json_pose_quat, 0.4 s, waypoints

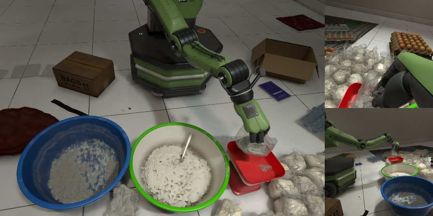R 735 89 280, 4 42 -91, 100 -5 2, 0, tips 12 36 125, 19 49 125, 4 49 125, -12 47 122. Camera 1076 -323 794, -69 18 -70, 20 98 5
{"arm": {"position": [0.735, 0.089, 0.280], "rotation": [0.141, -0.707, -0.674, -0.164], "gripper": 0.000, "thumb": [0.012, 0.036, 0.125], "index": [0.019, 0.049, 0.125], "middle": [0.004, 0.049, 0.125], "ring": [-0.012, 0.047, 0.122]}}

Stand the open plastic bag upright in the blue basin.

{"arm": {"position": [0.719, 0.042, 0.285], "rotation": [0.136, -0.727, -0.651, -0.169], "thumb": [0.018, 0.062, 0.115], "index": [0.019, 0.035, 0.120], "middle": [0.005, 0.042, 0.122], "ring": [-0.012, 0.048, 0.122]}}
